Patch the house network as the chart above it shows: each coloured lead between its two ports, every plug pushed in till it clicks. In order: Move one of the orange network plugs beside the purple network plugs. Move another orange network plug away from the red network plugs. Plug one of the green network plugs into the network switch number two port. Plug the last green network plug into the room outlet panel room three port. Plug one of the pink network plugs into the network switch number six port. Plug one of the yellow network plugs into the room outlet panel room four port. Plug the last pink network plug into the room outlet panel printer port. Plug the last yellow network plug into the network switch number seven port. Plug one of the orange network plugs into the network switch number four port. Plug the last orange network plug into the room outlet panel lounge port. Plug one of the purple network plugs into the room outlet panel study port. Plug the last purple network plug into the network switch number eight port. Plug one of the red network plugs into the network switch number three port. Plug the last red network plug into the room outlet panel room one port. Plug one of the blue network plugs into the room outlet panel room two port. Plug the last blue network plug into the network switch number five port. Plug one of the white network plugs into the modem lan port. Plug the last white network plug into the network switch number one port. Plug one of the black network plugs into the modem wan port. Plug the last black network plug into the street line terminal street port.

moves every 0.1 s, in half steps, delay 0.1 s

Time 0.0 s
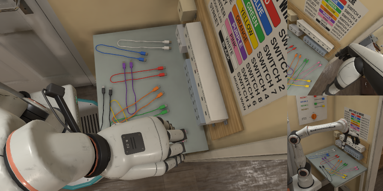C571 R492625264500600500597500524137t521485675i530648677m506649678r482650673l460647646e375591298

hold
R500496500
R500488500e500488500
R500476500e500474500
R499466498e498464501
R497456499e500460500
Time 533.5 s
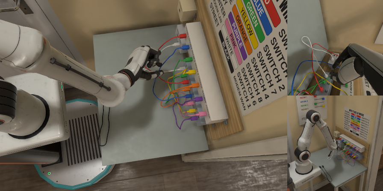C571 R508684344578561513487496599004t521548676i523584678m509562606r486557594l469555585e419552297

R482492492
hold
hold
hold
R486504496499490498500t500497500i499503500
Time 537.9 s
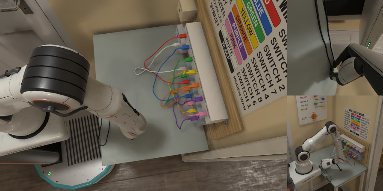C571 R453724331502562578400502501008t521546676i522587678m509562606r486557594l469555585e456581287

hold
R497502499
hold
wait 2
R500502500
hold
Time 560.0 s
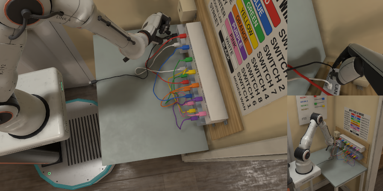C571 R523698395577562515483496599005t521547676i522585678m509562606r486557594l469555584e436568324

R453450494
R442454490500498500500t500498500i499503500
R425460484498486496500
R414474476497472490500
R413500470497454490500
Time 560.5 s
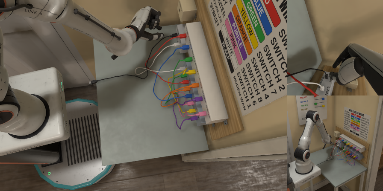C571 R509687393577561519479497598007t521546676i522586678m509562606r486557594l469555585e424558319

R416524466498440492500
R407536464498430496500
R399536464501426502500i500501500
R397530461500422504500
R402524458497420506500i501501500
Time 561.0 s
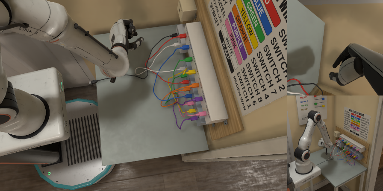C571 R483692387560556557431501572008t521545676i522586678m509562606r486557594l469555585e428558311

R416520450492422507500m499500500
R428520439488422507500
R441522434486422503500
R449524432483422498500
R457524437484422495500
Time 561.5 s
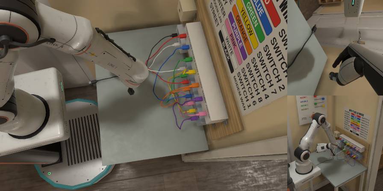C571 R458698374507562579400502507008t521545676i523587678m508562606r486557594l469555585e438565309

R461522441485422494500
R468520449490422494500
R473518458492422493500
R476516468494420494500
R479514475496420497500m499500499
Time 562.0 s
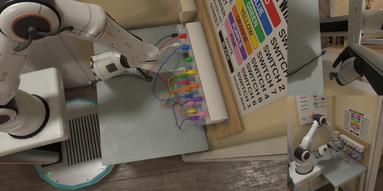C571 R446704359459569560421505439008t521545676i523587678m508562606r486557594l469555585e441570319

R485512481497420499500
R491510487498422501500i500501500
R495512491498424501500i501501500m499500500
R497516495496426502500m498500500
R494526497495442503500i501501501
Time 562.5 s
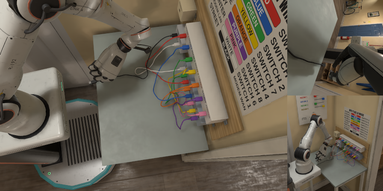C571 R441707352430569516482505402008t521545676i524586677m507562606r486557594l469555585e438577335

R488536495496462502500i501501501
R485536494498480501500i501501501
R486526496i501501500m499499500
R494512497
R496504497501500497500i501501500
